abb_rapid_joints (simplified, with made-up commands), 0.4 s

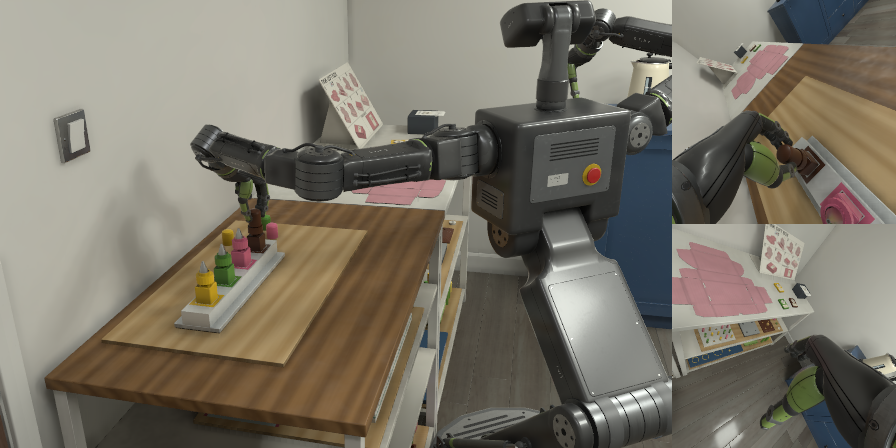R joints -1 114 33 122 -78 74 -136, 383 -306 314, 0 0 -100, 100 0 0, 96, tips 15 -12 123, 21 106 124, 4 106 125, -13 107 122, -28 104 102. L joints 82 103 -79 73 129 -87 -80, 291 598 139, 1 -3 -100, -63 78 -2, 23, tips 15 -26 124, 24 -64 126, 6 -64 125, -10 -43 56, -22 -42 51. Torso joints 344. Base. Camera -1220 925 707, 88 -31 -36, -34 -94 -3
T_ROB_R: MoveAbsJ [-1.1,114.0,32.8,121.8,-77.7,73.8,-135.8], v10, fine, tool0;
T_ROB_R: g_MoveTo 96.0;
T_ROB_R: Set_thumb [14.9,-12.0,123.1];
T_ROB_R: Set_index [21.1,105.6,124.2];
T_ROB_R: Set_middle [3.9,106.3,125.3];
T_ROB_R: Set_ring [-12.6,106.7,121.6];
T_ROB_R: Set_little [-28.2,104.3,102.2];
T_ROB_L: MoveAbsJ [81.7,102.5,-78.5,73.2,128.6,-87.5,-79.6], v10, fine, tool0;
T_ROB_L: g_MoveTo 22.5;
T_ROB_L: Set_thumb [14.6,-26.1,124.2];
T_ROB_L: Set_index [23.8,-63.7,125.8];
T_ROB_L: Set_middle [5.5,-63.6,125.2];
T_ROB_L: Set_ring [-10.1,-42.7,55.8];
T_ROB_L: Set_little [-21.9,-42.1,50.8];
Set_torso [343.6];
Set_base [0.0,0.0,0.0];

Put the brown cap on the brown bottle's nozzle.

T_ROB_L: MoveAbsJ [81.6,102.4,-78.5,73.0,128.6,-87.4,-79.7], v10, fine, tool0;
T_ROB_L: g_MoveTo 21.5;
T_ROB_L: Set_thumb [15.0,-25.1,124.2];
T_ROB_L: Set_index [23.8,-64.2,125.8];
T_ROB_L: Set_middle [5.5,-64.2,125.3];
T_ROB_L: Set_ring [-10.6,-42.2,56.1];
T_ROB_L: Set_little [-21.3,-41.3,51.6];
Set_base [-0.1,-0.1,0.0];
